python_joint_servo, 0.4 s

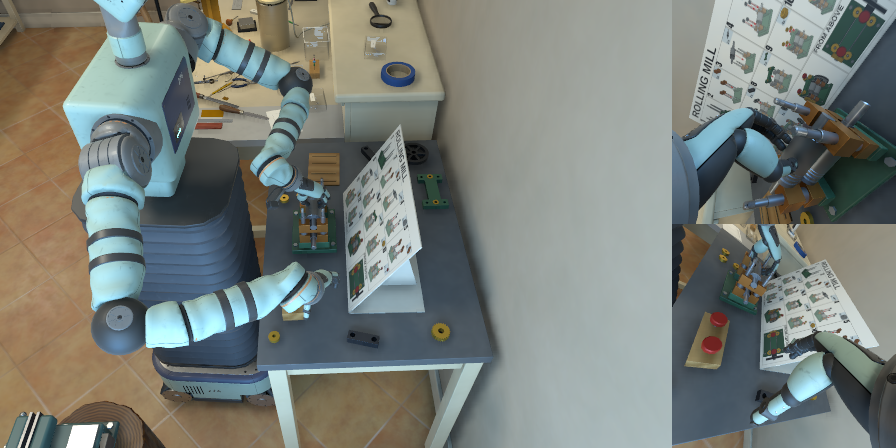R joints 18 74 -29 108 110 -60 -23, 400 -313 171, 0 0 -100, 50 87 0, 81, tips 13 -10 103, 18 88 105, 3 89 105. L joints 62 17 -85 106 79 -140 152, 360 12 125, -2 27 -96, -100 -9 -1, 19, tips 9 -24 102, 17 -57 104, 4 -56 103. Torso joints 340. Base. Camera 466 -918 1113, -3 66 -75, 100 5 0
right.servo_j([0.320, 1.290, -0.510, 1.879, 1.915, -1.041, -0.401])
right.gripper.move(0.081)
right.move_thumb(0.013, -0.010, 0.103)
right.move_index(0.018, 0.088, 0.105)
right.move_middle(0.003, 0.089, 0.105)
left.servo_j([1.084, 0.300, -1.488, 1.849, 1.379, -2.436, 2.647])
left.gripper.move(0.019)
left.move_thumb(0.009, -0.024, 0.102)
left.move_index(0.017, -0.057, 0.104)
left.move_middle(0.004, -0.056, 0.103)
torso.move(0.340)
base.move(0.000, 0.000, 0.000)

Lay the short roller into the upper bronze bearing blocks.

right.servo_j([0.322, 1.291, -0.510, 1.881, 1.914, -1.042, -0.397])
right.move_index(0.018, 0.090, 0.104)
right.move_middle(0.003, 0.090, 0.105)
left.servo_j([1.058, 0.300, -1.511, 1.827, 1.312, -2.381, 2.611])
left.gripper.move(0.051)
left.move_thumb(0.013, -0.007, 0.105)
left.move_index(0.018, -0.072, 0.106)
left.move_middle(0.004, -0.072, 0.105)
